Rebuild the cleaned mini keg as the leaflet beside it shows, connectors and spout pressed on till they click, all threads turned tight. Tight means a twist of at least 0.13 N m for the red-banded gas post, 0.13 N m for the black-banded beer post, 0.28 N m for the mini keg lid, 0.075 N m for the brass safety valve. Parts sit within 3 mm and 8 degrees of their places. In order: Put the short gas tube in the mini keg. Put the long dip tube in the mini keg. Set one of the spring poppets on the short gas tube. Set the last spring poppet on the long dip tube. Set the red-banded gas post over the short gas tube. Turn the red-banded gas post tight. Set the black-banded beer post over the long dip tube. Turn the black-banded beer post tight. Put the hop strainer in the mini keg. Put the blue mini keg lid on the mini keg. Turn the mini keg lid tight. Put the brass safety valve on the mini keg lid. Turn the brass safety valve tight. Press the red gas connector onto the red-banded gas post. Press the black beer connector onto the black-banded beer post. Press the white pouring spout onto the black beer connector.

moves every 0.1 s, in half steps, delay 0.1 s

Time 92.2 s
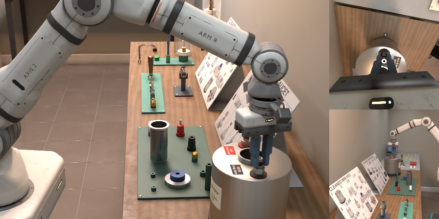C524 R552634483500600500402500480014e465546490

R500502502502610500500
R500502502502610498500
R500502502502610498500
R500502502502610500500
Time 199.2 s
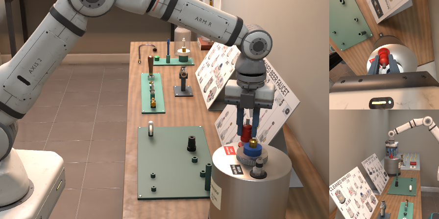C524 R550633517500600500596500472023e463545504

R498492500
hold
hold
R500496500500500500513
R500494500
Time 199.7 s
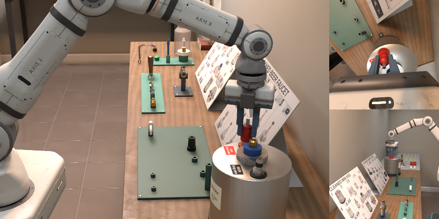C524 R550633517500600500596500471023e463544504

R498472500
R498448500
R498426500
R498424504500500500506
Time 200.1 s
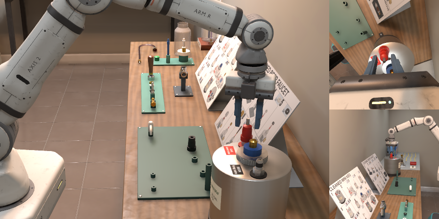C524 R550626517500600500596500471036e461543504

R491450524
R480482551
R469514581
R464538601
